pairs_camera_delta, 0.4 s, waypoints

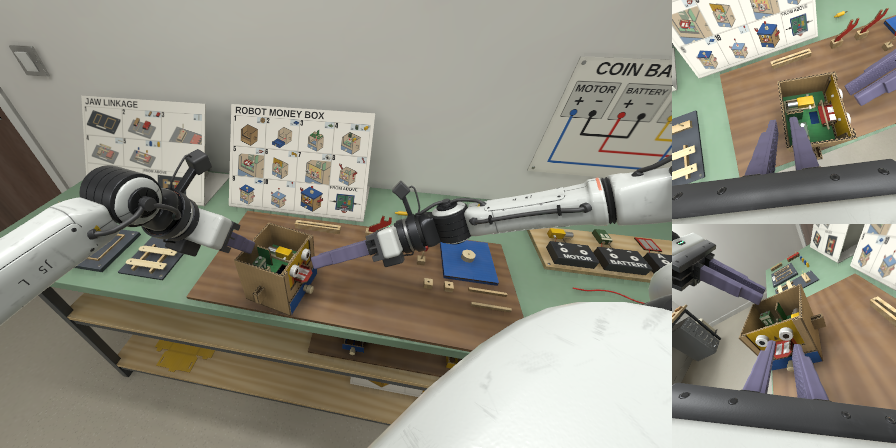R -28 73 607, -89 29 34, 33 -7 94, 28. L -185 40 584, 23 28 93, 92 26 -31, 20. Base. Head -39 40. Camera 558, 0 -77 -64

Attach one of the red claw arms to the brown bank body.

R: position x=+30 y=-13 z=+15 rotation rx=+1.9 ry=+5.1 rz=-14.3 | L: position x=-30 y=+9 z=-58 rotation rx=+6.8 ry=+7.3 rz=-0.2 | base forward=+0 left=+0 turn_left=+0.0
